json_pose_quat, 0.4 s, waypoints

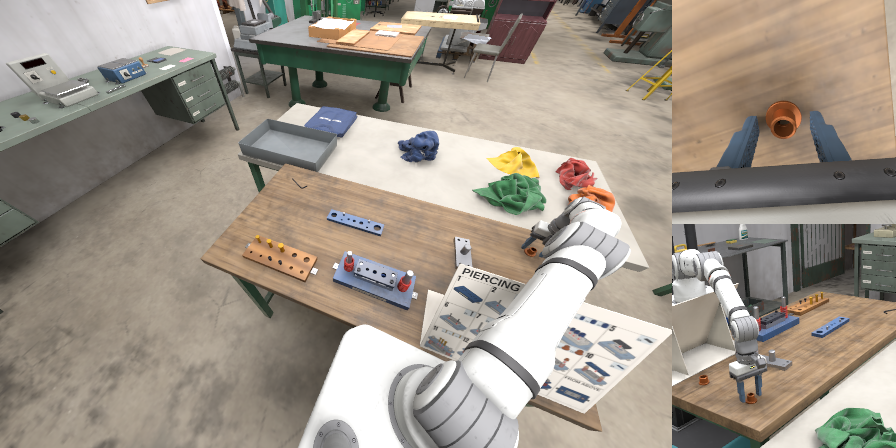R 732 -317 24, -1 0 -100, -21 -98 0, 51. Base. Camera -8 182 766, 56 26 -79, 42 -91 0
{"arm": {"position": [0.732, -0.317, 0.024], "rotation": [0.002, -0.994, 0.108, 0.006], "gripper": 0.051}, "base": [0.000, 0.000, 0.000]}

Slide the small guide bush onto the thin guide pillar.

{"arm": {"position": [0.733, -0.316, 0.024], "gripper": 0.008}}
